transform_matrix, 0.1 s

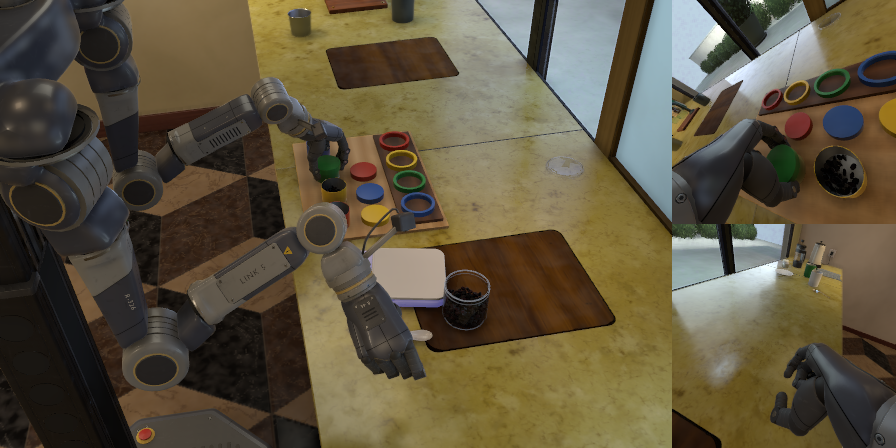R 501 -298 97, 41 5 -91, 9 -100 -1, 12, tips 17 28 106, 18 66 108, 6 43 75, -10 40 66, -21 39 59. L 455 296 34, 2 0 -100, -83 -56 -1, 43, tips 14 -15 124, 24 -72 125, 5 -75 124, -10 -43 56, -22 -41 51. Base. Camera 332 -929 887, 8 77 -63, 99 -14 -5
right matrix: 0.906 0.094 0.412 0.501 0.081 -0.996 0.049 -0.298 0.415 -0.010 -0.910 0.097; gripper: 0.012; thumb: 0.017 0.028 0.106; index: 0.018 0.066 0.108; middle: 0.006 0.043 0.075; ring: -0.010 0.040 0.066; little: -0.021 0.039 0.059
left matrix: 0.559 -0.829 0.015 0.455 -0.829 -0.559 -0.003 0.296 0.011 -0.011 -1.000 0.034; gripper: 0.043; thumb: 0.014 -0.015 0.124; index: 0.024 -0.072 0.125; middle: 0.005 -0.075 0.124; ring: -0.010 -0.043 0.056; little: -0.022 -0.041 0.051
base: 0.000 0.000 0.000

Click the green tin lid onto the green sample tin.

right matrix: 0.906 0.094 0.412 0.502 0.081 -0.996 0.048 -0.298 0.415 -0.010 -0.910 0.098; index: 0.018 0.065 0.108
left matrix: 0.560 -0.829 0.002 0.454 -0.829 -0.560 -0.008 0.296 0.008 0.003 -1.000 0.039; gripper: 0.028; thumb: 0.019 -0.054 0.112; index: 0.022 -0.054 0.121; middle: 0.005 -0.056 0.119; ring: -0.011 -0.042 0.056
